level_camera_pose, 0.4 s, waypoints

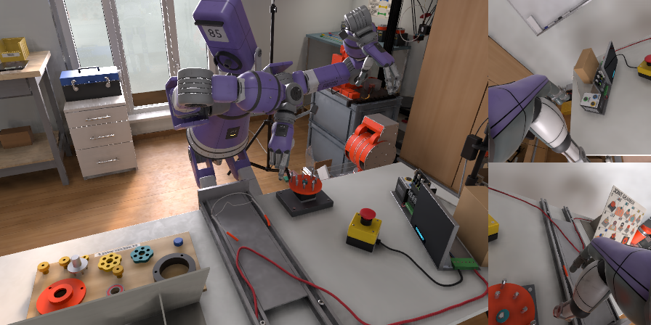R 114 535 881, 1 100 -1, -30 -1 -95, 41, tips 15 9 125, 14 85 126, 6 44 73, -10 40 65. L 427 354 1104, 0 100 0, -69 0 72, 96, tips 15 12 123, 21 -106 124, 4 -106 125, -13 -107 122. Base. Camera 688, -1 50 87, 100 1 0
R528634470501600499470499405041t500500500i500500500m500500500r500500500 L607588526500600500431500572096t500500500i500500500m500500500r500500500 B500500500

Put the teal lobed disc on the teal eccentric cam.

R495634453501600499482499402043t500498500i500501500m500500501r500500501
